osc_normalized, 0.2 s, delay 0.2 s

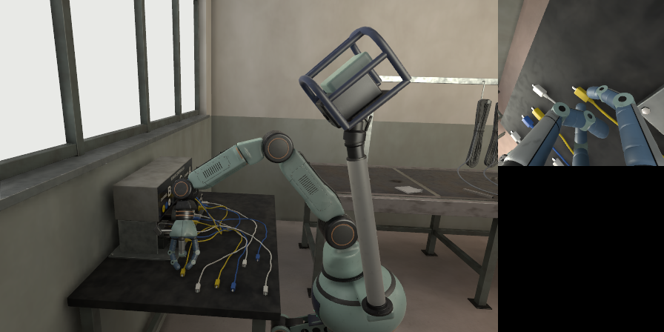R 511 150 29, -5 40 -91, 10 -91 -41, 28, tips 0 28 103, 17 10 147, -16 9 146. Base. Camera 253 1047 599, 5 -97 -24, -100 -6 3

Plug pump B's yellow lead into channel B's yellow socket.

[0.000, 0.005, -0.017, 0.000, 0.000, 0.000, 0.60, 0.000, 0.000, 0.000, 0.000, 0.000, 0.000, 0.000, 0.000, 0.000, 0.000, 0.000, 0.000]
